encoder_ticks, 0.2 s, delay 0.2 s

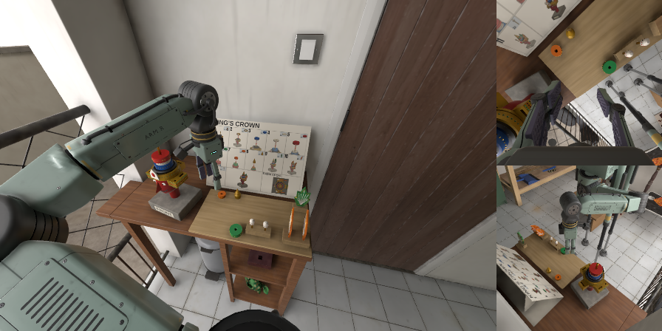R joints -78 107 72 107 -112 -101 12, 641 156 198, 1 1 -100, -73 -69 -1, 59. Torso joints 605. Camera 242 7 568, 79 7 -61, 8 -100 0
1165,3267,2867,3267,779,896,2189,59,605

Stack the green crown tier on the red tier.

1141,3232,2915,3462,803,988,2032,59,604
